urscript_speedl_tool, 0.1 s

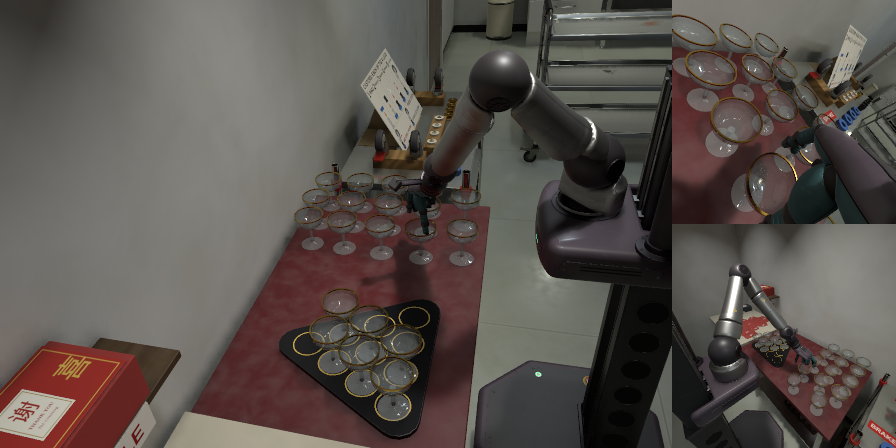R 142 823 1224, 0 100 0, -21 0 98, 94, tips 15 -8 124, 24 101 126, 6 102 125, -10 40 66, -21 39 59. Base. Camera 960, -5 56 83, 100 9 0

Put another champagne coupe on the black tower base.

speedl(in_tool([0.000, 0.000, 0.000, 0.00, 0.00, 0.00]), a=5)
rq_move(5)
set_thumb([0.000, 0.000, 0.000])
set_index([0.000, 0.000, 0.000])
set_middle([0.000, 0.000, 0.000])
set_ring([0.000, 0.000, 0.000])
set_little([0.000, 0.000, 0.000])
set_base([0.000, 0.000, 0.00])
